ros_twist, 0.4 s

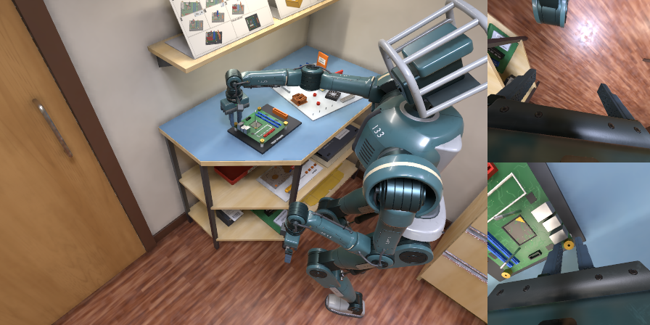R 635 -166 859, -1 1 -100, 67 74 0, 24. L 290 229 670, 0 0 -100, 0 100 0, 110. Base. Camera 274 792 1697, 22 -65 -73, -95 -31 -2

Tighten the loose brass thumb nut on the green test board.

right_twist: {linear: {x: 0.003, y: -0.003, z: 0.022}, angular: {x: 0.00, y: 0.00, z: 0.00}}
right_gripper: {position: 0.024}
left_twist: {linear: {x: 0.000, y: 0.000, z: 0.000}, angular: {x: 0.00, y: 0.00, z: 0.00}}
left_gripper: {position: 0.110}
cmd_vel: {linear: {x: 0.000, y: 0.000}, angular: {z: 0.000}}
